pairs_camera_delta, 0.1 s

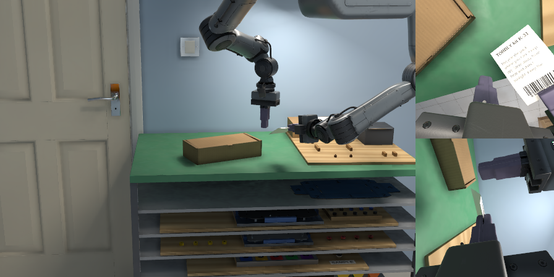R 307 -40 1877, -41 -6 91, -7 -99 -10, 0. L 209 -53 1915, 0 97 25, 90 11 -41, 0. Base. Camera 1442, 0 -97 -25

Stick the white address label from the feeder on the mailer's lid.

R: position x=-2 y=-1 z=+1 rotation rx=+0.0 ry=+0.0 rz=+0.1 grip=-1 | L: position x=-2 y=-1 z=+1 | base forward=+38 left=+27 turn_left=+0.1
